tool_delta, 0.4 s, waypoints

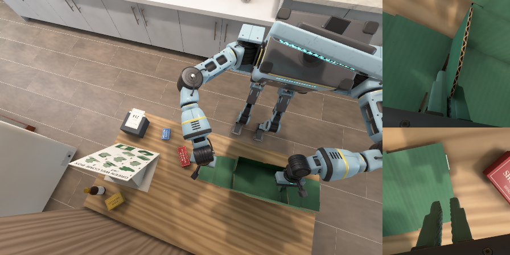R -2 899 141, 0 100 0, -97 0 25, 12. L 380 946 15, -4 90 -43, -100 -1 8, 2. Base. Camera 1771, -7 94 35, 100 7 0

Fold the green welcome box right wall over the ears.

R503536500500500500500 L498501505499503499498 B500500500
